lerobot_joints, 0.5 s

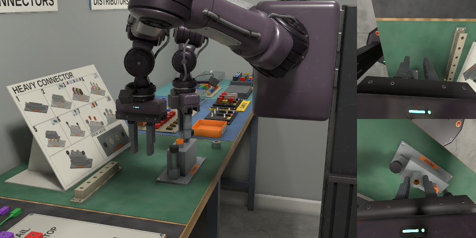R joints 112 17 -108 122 -70 12 -24, 335 -21 105, 0 0 -100, -62 79 0, 30. L joints 126 55 -123 130 -75 13 -113, 371 217 132, 0 0 -100, 100 -8 0, 31. Torso joints 739. Base. Camera 11 1108 464, 28 -92 -26, -96 -29 0
{"right_j1.pos": 111.6, "right_j2.pos": 17.0, "right_j3.pos": -107.7, "right_j4.pos": 122.3, "right_j5.pos": -69.6, "right_j6.pos": 11.6, "right_j7.pos": -24.1, "right_grip.pos": 27, "left_j1.pos": 125.7, "left_j2.pos": 54.7, "left_j3.pos": -122.6, "left_j4.pos": 130.1, "left_j5.pos": -75.5, "left_j6.pos": 13.5, "left_j7.pos": -113.3, "left_grip.pos": 28, "t1.pos": 739.0, "forward.pos": 0.0, "left.pos": 0.0, "turn_left.pos": 0.0}

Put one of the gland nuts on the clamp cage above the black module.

{"right_j1.pos": 111.0, "right_j2.pos": 17.2, "right_j3.pos": -107.6, "right_j4.pos": 122.5, "right_j5.pos": -69.9, "right_j6.pos": 10.7, "right_j7.pos": 42.8, "right_grip.pos": 0, "left_j1.pos": 125.7, "left_j2.pos": 54.6, "left_j3.pos": -122.6, "left_j4.pos": 130.1, "left_j5.pos": -75.4, "left_j6.pos": 13.4, "left_j7.pos": -113.4, "left_grip.pos": 28, "t1.pos": 739.6, "forward.pos": 0.0, "left.pos": 0.0, "turn_left.pos": 0.0}
